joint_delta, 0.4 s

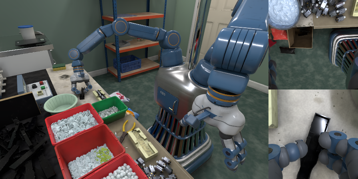R joints 16 61 -8 57 22 60 -28, 623 -266 18, 14 50 -86, 99 -9 11, 14, tips 0 -19 109, 15 16 110, -15 19 111. L joints 18 30 -7 70 -16 73 70, 500 440 209, 0 0 -100, 0 -100 0, 115, tips 0 72 116, 15 -71 117, -15 -71 117. Torso joints 23. Camera 795 560 510, -47 -71 -52, -83 55 -1

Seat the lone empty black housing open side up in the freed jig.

R500501500500500500500486t500505496i500497496m500494495
